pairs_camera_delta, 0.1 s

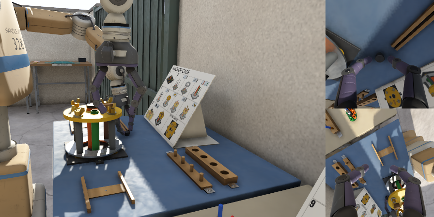R -103 -1 593, -3 97 25, -99 -5 9, 51, tips 0 -34 146, 0 33 147. L -147 86 1055, 16 98 15, 44 -20 87, 37, tips 0 27 146, 0 -26 146. Base. Camera 367, 3 -97 -24

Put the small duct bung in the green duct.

R: position x=+0 y=+0 z=+0 grip=+1 thumb thumb_x=+0 thumb_y=+0 thumb_z=+0 index index_x=+0 index_y=+1 index_z=+0 | L: position x=+0 y=+4 z=+1 rotation rx=+0.0 ry=+0.0 rz=-0.1 grip=+1 thumb thumb_x=+0 thumb_y=+0 thumb_z=+0 index index_x=+0 index_y=+0 index_z=+0 | base forward=+0 left=+0 turn_left=+0.0
